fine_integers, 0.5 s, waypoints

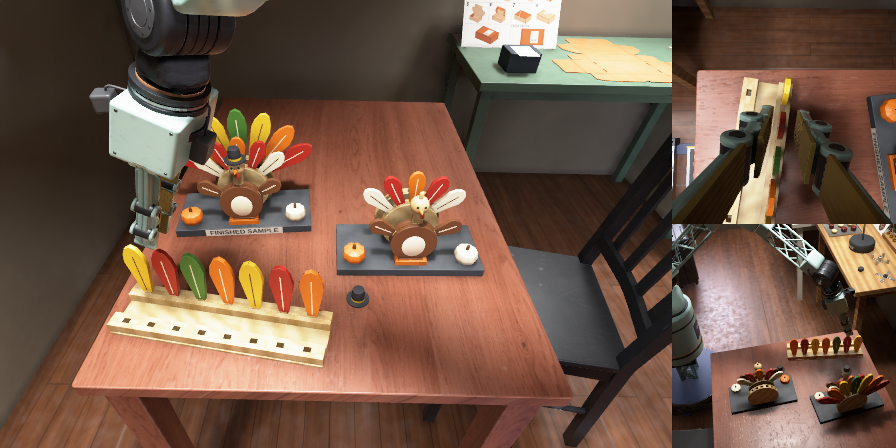R 895 -469 193, 36 -5 -93, -15 -99 0, 27. Base. Camera 608 4 616, 0 -76 -65, -100 -1 2
89489,-46938,19298,30563,-2271,5750,2666,0,0,0

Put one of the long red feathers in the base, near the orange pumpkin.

89749,-46853,13687,30481,-2201,5930,2666,15,-9,3
